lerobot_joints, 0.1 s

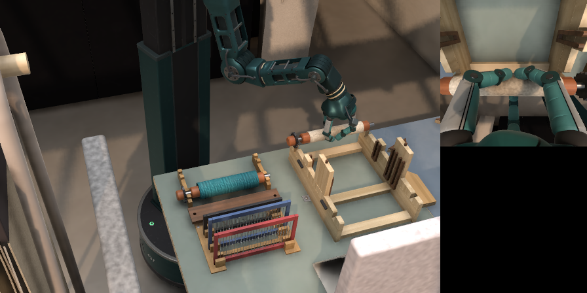R joints -18 9 107 9 -74 163, 474 141 117, 7 -2 -100, -82 -57 -5, 25, tips 0 -12 148, 9 5 149, -35 20 153. Torso joints 778. Base. Camera 1128 -938 1238, -53 49 -70, 67 75 2
{"j1.pos": -18.2, "j2.pos": 8.7, "j3.pos": 107.4, "j4.pos": 9.2, "j5.pos": -74.4, "j6.pos": 162.9, "grip.pos": 17, "thumb_x.pos": 0.0, "thumb_y.pos": -11.7, "thumb_z.pos": 148.1, "index_x.pos": 9.2, "index_y.pos": 5.3, "index_z.pos": 148.9, "middle_x.pos": -34.5, "middle_y.pos": 19.9, "middle_z.pos": 152.7, "t1.pos": 778.4, "forward.pos": 0.0, "left.pos": 0.0, "turn_left.pos": 0.0}

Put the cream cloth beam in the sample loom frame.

{"j1.pos": -18.0, "j2.pos": 8.7, "j3.pos": 106.6, "j4.pos": 9.7, "j5.pos": -73.5, "j6.pos": 162.9, "grip.pos": 7, "thumb_x.pos": 0.0, "thumb_y.pos": -7.4, "thumb_z.pos": 145.7, "index_x.pos": -2.7, "index_y.pos": 0.3, "index_z.pos": 141.9, "middle_x.pos": -11.8, "middle_y.pos": 7.5, "middle_z.pos": 144.7, "t1.pos": 778.5, "forward.pos": 0.0, "left.pos": 0.0, "turn_left.pos": 0.0}
